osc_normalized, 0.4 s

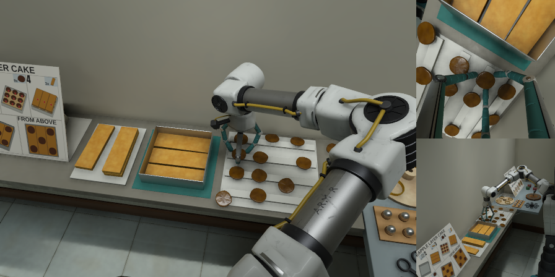R 610 -226 820, 0 -1 -100, 100 -4 0, 45, tips 0 -29 199, 25 15 199, -25 14 199. Base. Camera 8 -210 1610, 64 9 -77, 11 -99 -2

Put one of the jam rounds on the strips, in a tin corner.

[-0.003, -0.002, 0.035, 0.000, 0.000, 0.000, 0.68, 0.000, 0.018, -0.007, -0.038, -0.020, -0.007, 0.034, -0.020, -0.007, 0.000, 0.000, 0.000]
